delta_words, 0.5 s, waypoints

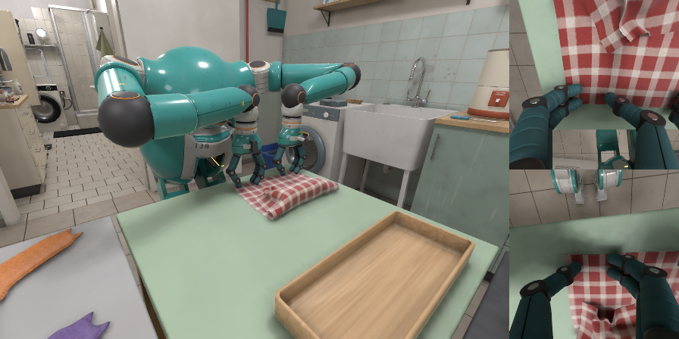R -21 302 649, 1 100 0, 83 -1 56, 36, tips 0 -27 144, 12 26 146, -12 26 146. L 112 302 734, 0 100 1, -83 0 -56, 31, tips 0 23 144, 12 -25 145, -12 -25 145. Base. Camera 1118, 0 38 93, 100 -1 0

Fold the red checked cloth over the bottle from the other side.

R right 6 down 4 away 4 tipaway 0 close 36t500522494i500479496m500479496 L left 7 down 2 near 4 tipaway 0 close 10t500495501i500506501m500505501 B500500500
